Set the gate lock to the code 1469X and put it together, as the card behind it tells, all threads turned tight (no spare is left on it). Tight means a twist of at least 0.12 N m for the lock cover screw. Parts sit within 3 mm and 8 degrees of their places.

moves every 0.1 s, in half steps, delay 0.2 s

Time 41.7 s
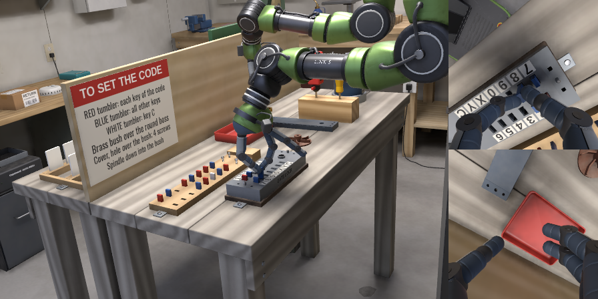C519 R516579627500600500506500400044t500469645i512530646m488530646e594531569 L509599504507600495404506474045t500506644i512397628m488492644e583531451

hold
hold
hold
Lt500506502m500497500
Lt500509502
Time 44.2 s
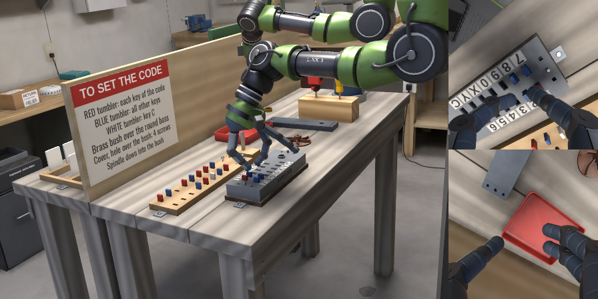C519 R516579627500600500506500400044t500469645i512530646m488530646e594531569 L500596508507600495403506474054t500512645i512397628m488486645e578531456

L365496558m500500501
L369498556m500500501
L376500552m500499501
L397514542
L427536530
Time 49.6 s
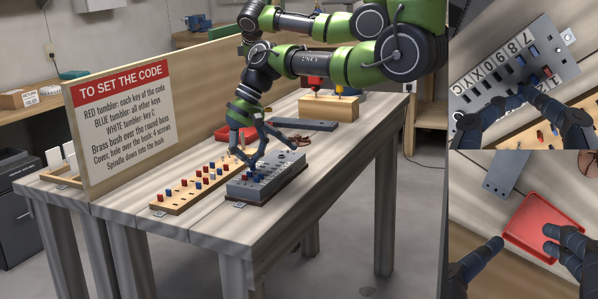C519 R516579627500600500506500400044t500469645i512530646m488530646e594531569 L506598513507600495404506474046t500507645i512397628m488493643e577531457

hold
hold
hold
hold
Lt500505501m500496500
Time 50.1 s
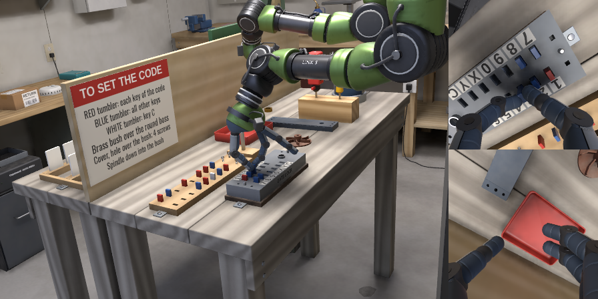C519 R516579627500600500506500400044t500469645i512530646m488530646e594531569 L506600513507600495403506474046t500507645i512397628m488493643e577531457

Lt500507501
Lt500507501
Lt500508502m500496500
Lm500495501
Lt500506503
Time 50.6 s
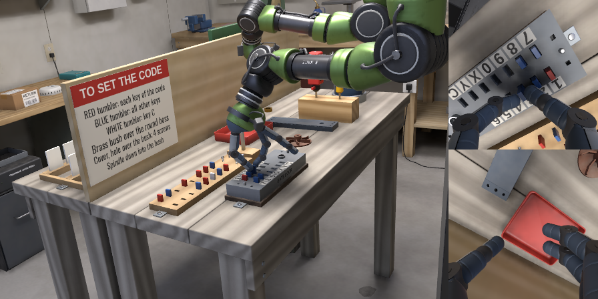C519 R516579627500600500506500400044t500469645i512530646m488530646e594531569 L506600513507600495403506475051t500511644i512397628m488489643e577531457

Lt500503503
Lt500501502
hold
Lt500501501
Lt500502500
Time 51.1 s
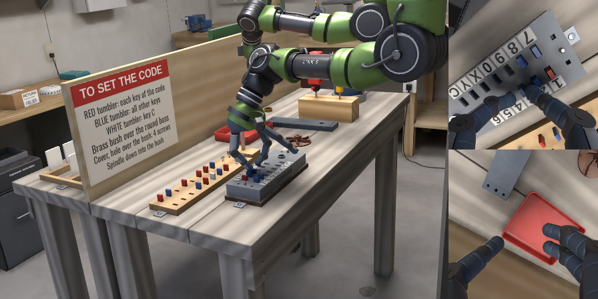C519 R516579627500600500506500400044t500469645i512530646m488530646e594531569 L506600513507600495403506475052t500510646i512397628m488485644e577531457

hold
Lt500503499
Lt500504500
Lt500504500
L496490498t500504501
L490476499t500504502
L469470502t500501502
L442474508t500499502
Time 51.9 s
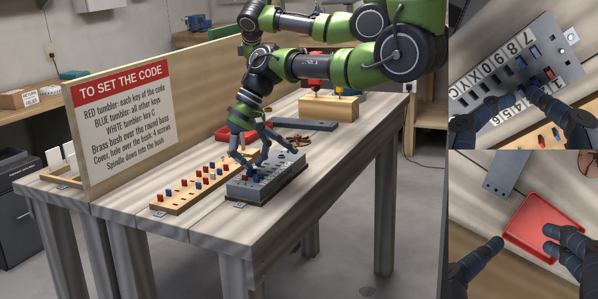C519 R516579627500600500506500400044t500469645i512530646m488530646e594531569 L505599513507600495403506474055t500512645i512397628m488485644e577531457

L412484511t500497500m500501501
L389492515m500502501
L380498515
L383502513m500501501
L406518509
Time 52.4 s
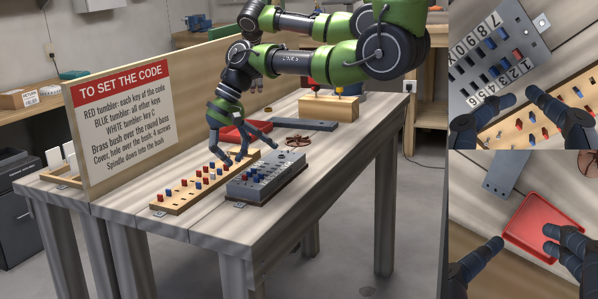C519 R516579627500600500506500400044t500469645i512530646m488530646e594531569 L489596515508600495404506474053t500511646i512397628m488486645e567531466

L437540506m500499502
L466556501m500499501
L484560500
L495548498
hold
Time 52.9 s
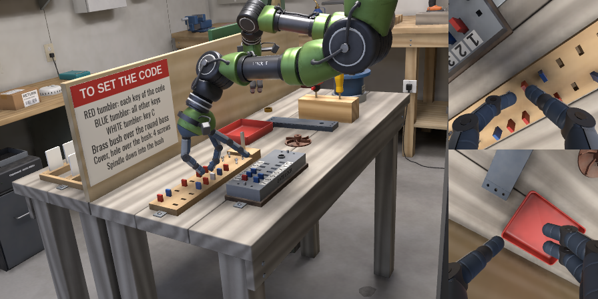C519 R516579627500600500506500400044t500469645i512530646m488530646e594531569 L476604517508600495404506474053t500511646i512397628m488485647e557528473

L502514499
hold
hold
hold
Lt500497499m500507498
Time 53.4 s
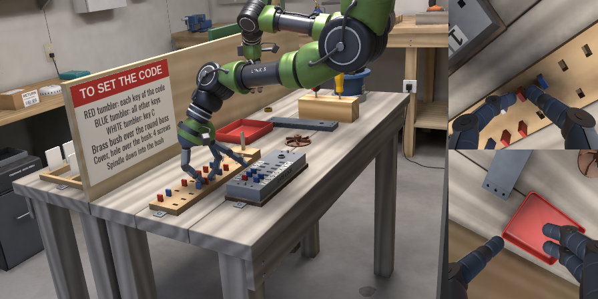C519 R516579627500600500506500400044t500469645i512530646m488530646e594531569 L476608517507600495403506474053t500511646i512397628m488485646e556528473

Lm500508497
Lm500508497
Lm500508497
Lt500498500m500508497
Lt500496499m500507497
hold
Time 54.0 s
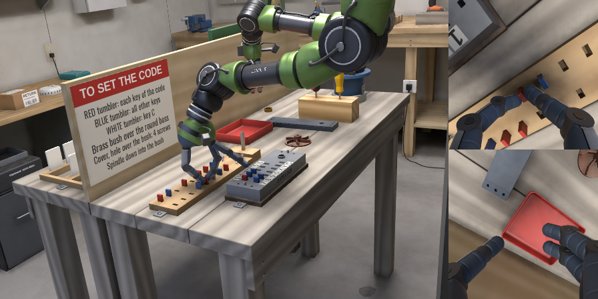C519 R516579627500600500506500400044t500469645i512530646m488530646e594531569 L476608517507600495403506474048t500509645i512397628m488493644e556528473

Lt500493497
Lt500492497
Lt500492496
hold
hold
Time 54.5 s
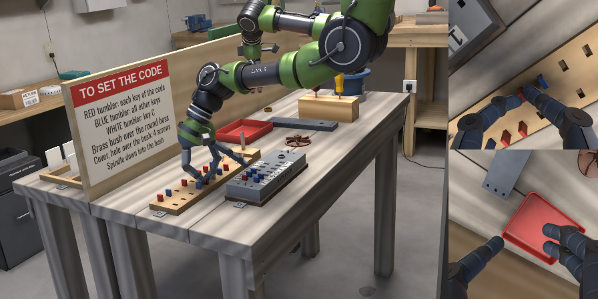C519 R516579627500600500506500400044t500469645i512530646m488530646e594531569 L476608517507600495403506474046t500507645i512397628m488492644e556528473

L502474499
L503448498
L516422496
L535412492
L567426485
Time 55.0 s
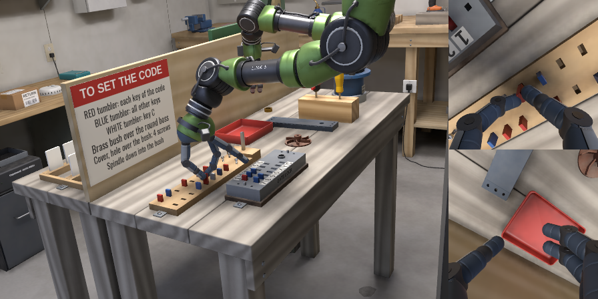C519 R516579627500600500506500400044t500469645i512530646m488530646e594531569 L476602517507600495403506474045t500506644i512397628m488492644e557528472

L601450475
L628474471
L641488466
L638498468
L624506471
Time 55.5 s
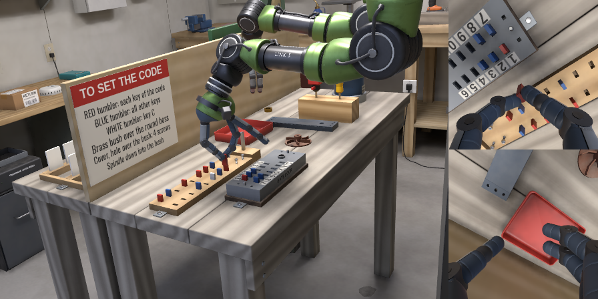C519 R516579627500600500506500400044t500469645i512530646m488530646e594531569 L497592512507600495403505475045t500506644i512397628m488492644e572531462

L591520478
L558532485
L532530491
hold
hold
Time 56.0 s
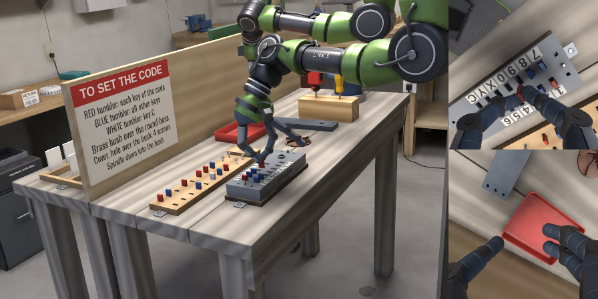C519 R516579627500600500506500400044t500469645i512530646m488530646e594531569 L511596508507600495403505474045t500506644i512397628m488492644e582531451

hold
L502500499
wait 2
L500502500
L501506502
L501510502
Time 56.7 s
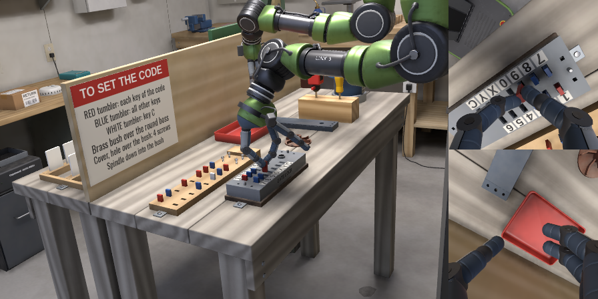C519 R516579627500600500506500400044t500469645i512530646m488530646e594531569 L512597508507600495403506474045t500506644i512397628m488492644e582531451

L503514501
L502514499
L502514499
L502510499
hold
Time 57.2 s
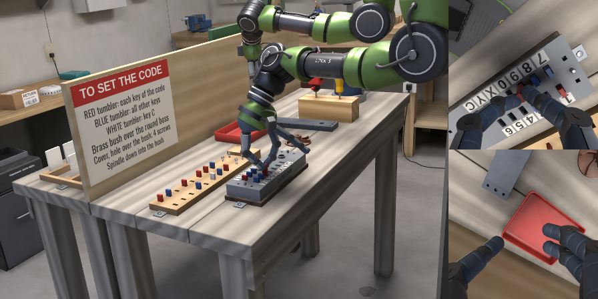C519 R516579627500600500506500400044t500469645i512530646m488530646e594531569 L512600508507600495403506474045t500506644i512397628m488492644e582531451

hold
hold
Lt500503502m500503499
Lt500508502m500497499
Lt500508502
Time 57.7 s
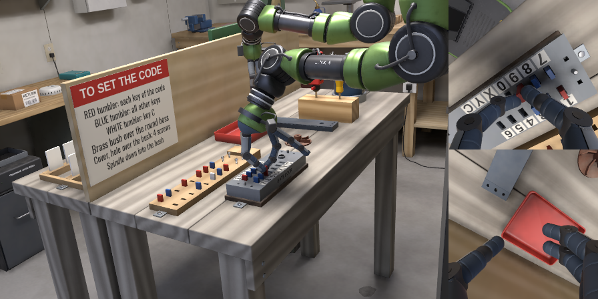C519 R516579627500600500506500400044t500469645i512530646m488530646e594531569 L512600508507600495403506474046t500507645i512397628m488492644e581531451

Lt500507501
Lt500507501m500496500
Lm500495501
Lt500506502m500496501
Lt500504503m500498501
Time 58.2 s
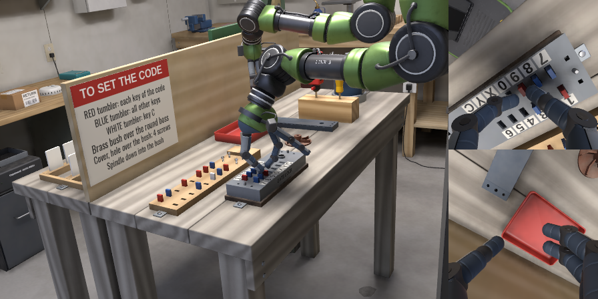C519 R516579627500600500506500400044t500469645i512530646m488530646e594531569 L512600509507600495403506475054t500513645i512397628m488486644e581531451

Lt500501502
Lt500500502
Lt500499501
hold
Lt500501500
Lt500502499
Lt500504499
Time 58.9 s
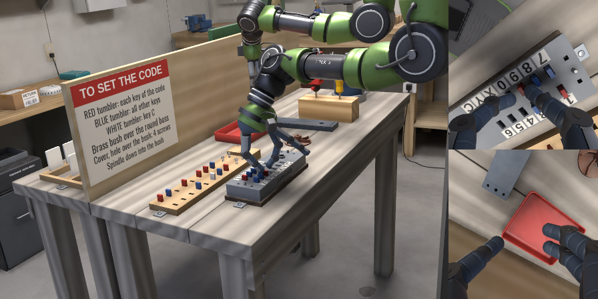C519 R516579627500600500506500400044t500469645i512530646m488530646e594531569 L512600509507600495403506475052t500510646i512397628m488485644e581531451

L500498500t500504499
L494484501t500504500
L482470508t500504501
L456470520
L429478533t500499501m500500501
L402490546t500497500m500501501
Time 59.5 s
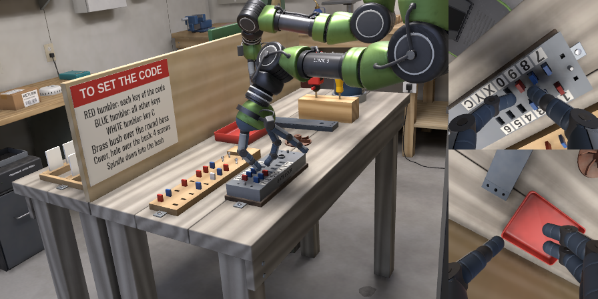C519 R516579627500600500506500400044t500469645i512530646m488530646e594531569 L510597510507600495403506475056t500514645i512397628m488485644e580531453

L383494557m500501501
L373496563m500501501
L370498562m500500501
L375498559
L387504553
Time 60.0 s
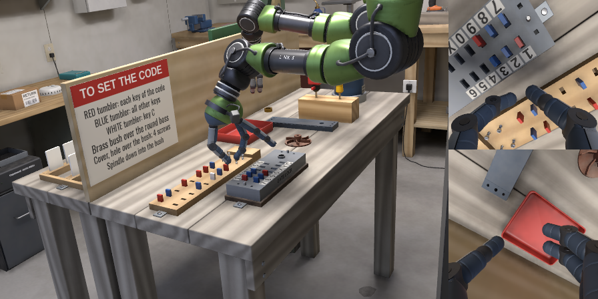C519 R516579627500600500506500400044t500469645i512530646m488530646e594531569 L486596522508600495404506474054t500511645i512397628m488485646e564530469

L413524540
L442546528
L469560515
L487560505
L496542500
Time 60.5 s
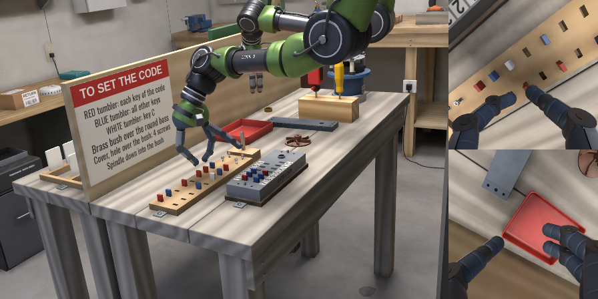C519 R516579627500600500506500400044t500469645i512530646m488530646e594531569 L472603529508600495404506474054t500511645i512397628m488485646e549524481

hold
L502508499
hold
hold
hold
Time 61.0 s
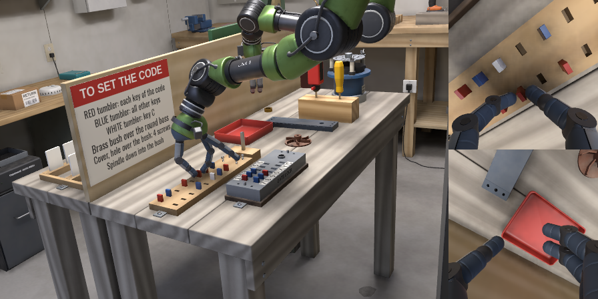C519 R516579627500600500506500400044t500469645i512530646m488530646e594531569 L471608529507600495403506474054t500511645i512397628m488485646e547523483

Lt500496499m500504500
Lm500508497
Lm500508497
Lm500508497
Lm500508497
Lt500498500m500508497
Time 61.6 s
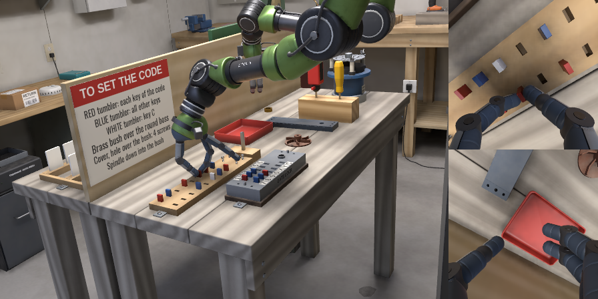C519 R516579627500600500506500400044t500469645i512530646m488530646e594531569 L471608529507600495403506474047t500509645i512397628m488492644e547523483

Lt500497500
Lt500495499
Lt500493498
Lt500493497
hold
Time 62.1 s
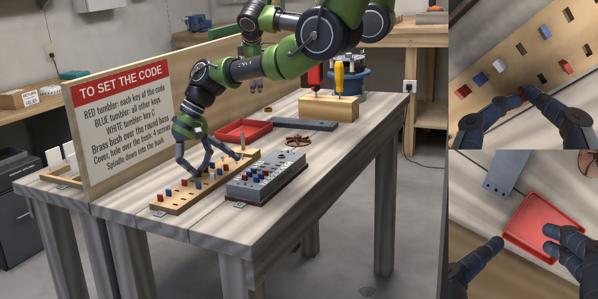C519 R516579627500600500506500400044t500469645i512530646m488530646e594531569 L471608529507600495403506474046t500508646i512397628m488493644e547523483

hold
L502478499
L503456498
L509430495
L521416493
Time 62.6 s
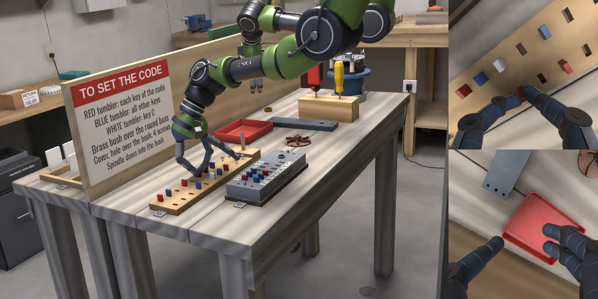C519 R516579627500600500506500400044t500469645i512530646m488530646e594531569 L471604529507600495404506474046t500507645i512397628m488493644e547524482

L546424483
L573444475
L600468466
L617484463
L627492460
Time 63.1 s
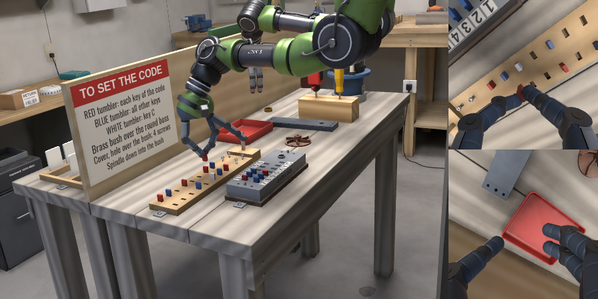C519 R516579627500600500506500400044t500469645i512530646m488530646e594531569 L482593526507600495403505475046t500507645i512397628m488493644e557528475

L629498459
L616504462
L599510467
L570522477
L544530484
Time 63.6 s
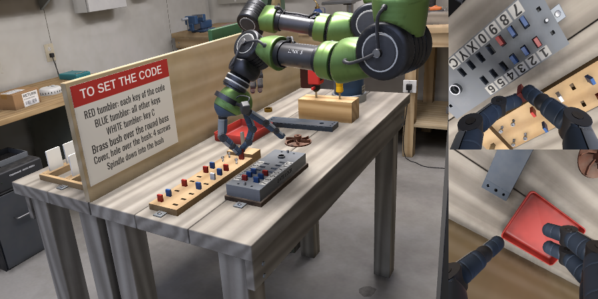C519 R516579627500600500506500400044t500469645i512530646m488530646e594531569 L504593518507600495403505474046t500507645i512397628m488493644e573531461

L523526492
hold
hold
hold
hold
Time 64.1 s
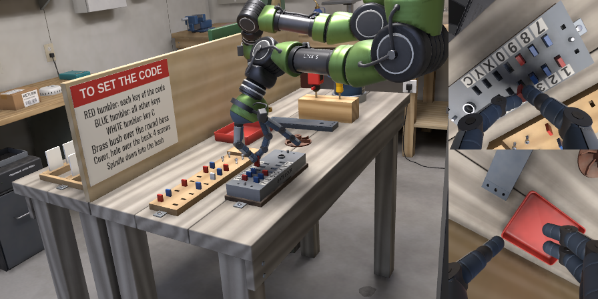C519 R516579627500600500506500400044t500469645i512530646m488530646e594531569 L508597517507600495403506474046t500507645i512397628m488493644e576531458

L502502499
L502504499
L502508499
L502510499
L502514499
L502514499
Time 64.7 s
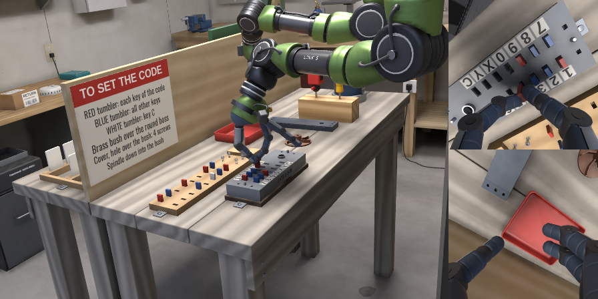C519 R516579627500600500506500400044t500469645i512530646m488530646e594531569 L509598517507600495403506474046t500507645i512397628m488493644e576531458

L502514499
hold
hold
hold
L502500499
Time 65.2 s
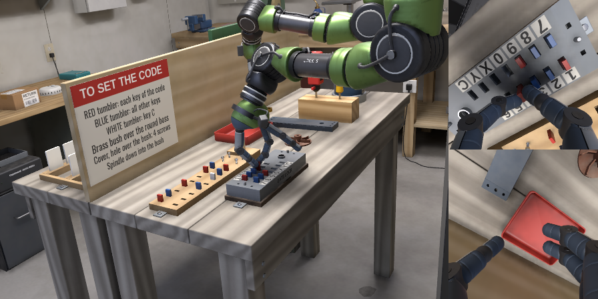C519 R516579627500600500506500400044t500469645i512530646m488530646e594531569 L509600517507600495403506474046t500507645i512397628m488493644e576531458

hold
hold
Lt500503500m500497499
Lt500504500
Lt500505500m500497499
Lt500505501m500497500
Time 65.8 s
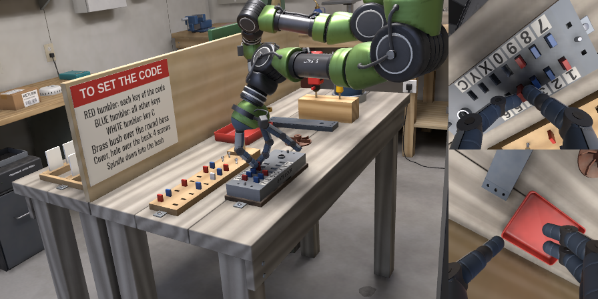C519 R516579627500600500506500400044t500469645i512530646m488530646e594531569 L509601517507600495403506474048t500509645i512397628m488490644e576531458

Lm500495500
Lt500503502m500496501
Lt500500502m500498501
Lt500498502
Lt500497501
hold
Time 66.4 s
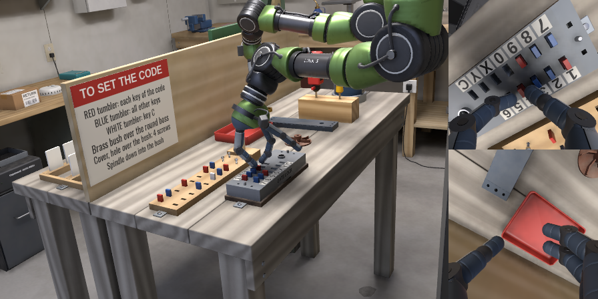C519 R516579627500600500506500400044t500469645i512530646m488530646e594531569 L509600517507600495403506474051t500509646i512397628m488486645e576531458

Lt500500499
Lt500502499
Lt500504499
Lt500502500
L500496500t500503500
L492484498t500503501
L478470494
L447470488t500501501
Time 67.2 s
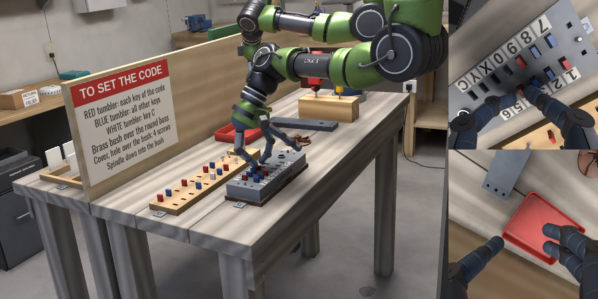C519 R516579627500600500506500400044t500469645i512530646m488530646e594531569 L508600517507600495403506474052t500510645i512397628m488486645e576531458

L417478483m500500501
L385490476t500499500
L367496472
L361498471m500500501
L367504472
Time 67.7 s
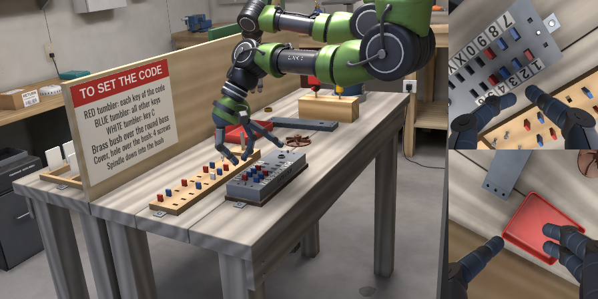C519 R516579627500600500506500400044t500469645i512530646m488530646e594531569 L490596514508600495404506474053t500511646i512397628m488485646e569531464

L395522477
L427544481
L461560488
L483562494
L496546498
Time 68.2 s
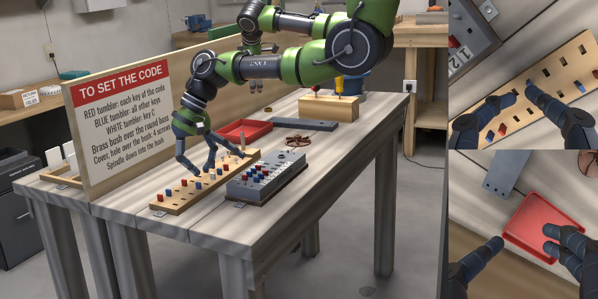C519 R516579627500600500506500400044t500469645i512530646m488530646e594531569 L472603510508600495404506474053t500510646i512397628m488485646e556528471

hold
hold
hold
hold
Lt500497499m500505499
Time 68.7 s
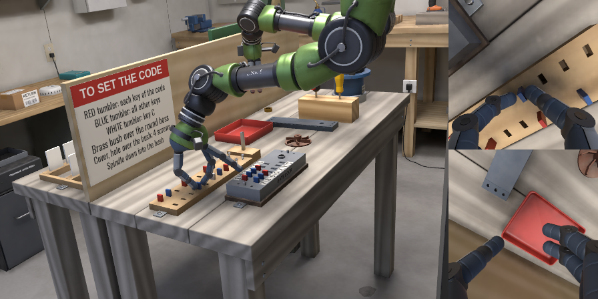C519 R516579627500600500506500400044t500469645i512530646m488530646e594531569 L472608511507600495403506474053t500510646i512397628m488485646e555528472

Lm500508497
Lm500508497
Lm500508497
Lm500508497
Lt500497499
Lt500496499m500506497
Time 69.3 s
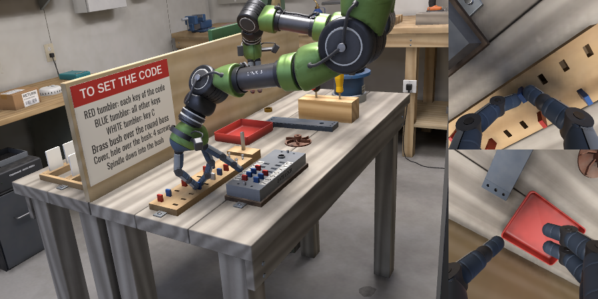C519 R516579627500600500506500400044t500469645i512530646m488530646e594531569 L472608511507600495403506474047t500509645i512397628m488492644e555528472

Lt500495498
Lt500493498
Lt500493497
hold
hold
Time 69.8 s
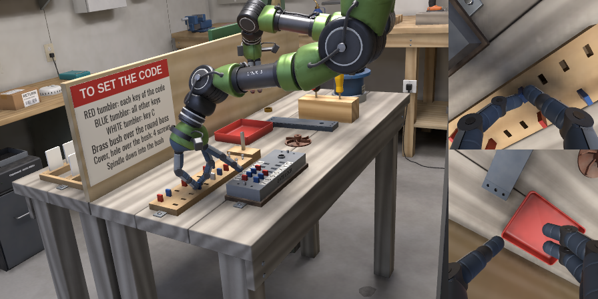C519 R516579627500600500506500400044t500469645i512530646m488530646e594531569 L472608510507600495403506474046t500507645i512397628m488492644e555528472

L502476499
L502452499
L511426499
L525414500
L557426502
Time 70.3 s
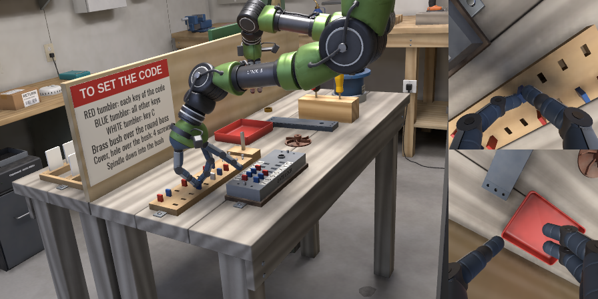C519 R516579627500600500506500400044t500469645i512530646m488530646e594531569 L472602511507600495403506474046t500507645i512397628m488492644e556528471

L587446503
L616470505
L632484506
L642494507
L642498507
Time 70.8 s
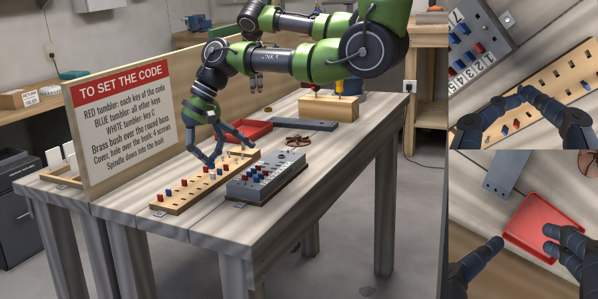C519 R516579627500600500506500400044t500469645i512530646m488530646e594531569 L488592511507600495403505474046t500507645i512397628m488492644e568531464

L632504506
L613508505
L582522502
L551530501
L528528500
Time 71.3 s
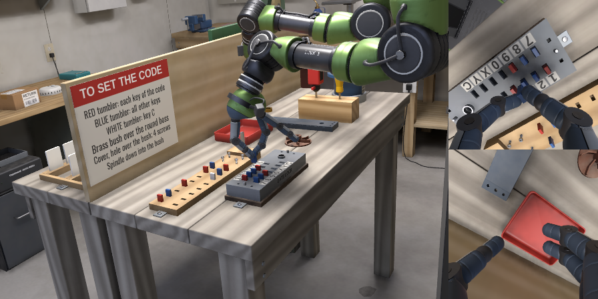C519 R516579627500600500506500400044t500469645i512530646m488530646e594531569 L512593512507600495403505475046t500507645i512397628m488492644e580531453

L513518499
hold
hold
hold
hold
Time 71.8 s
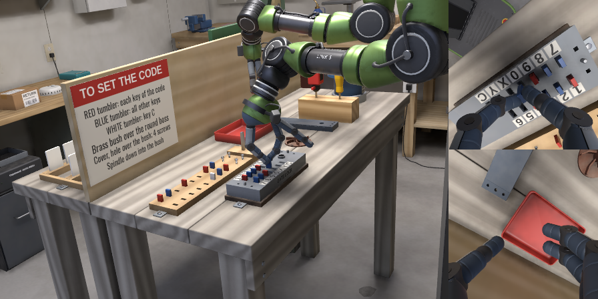C519 R516579627500600500506500400044t500469645i512530646m488530646e594531569 L515597512507600495403506474046t500507645i512397628m488492644e581531452

L502502499
L502506499
L500510500
L500512500
L502514499
L502514499
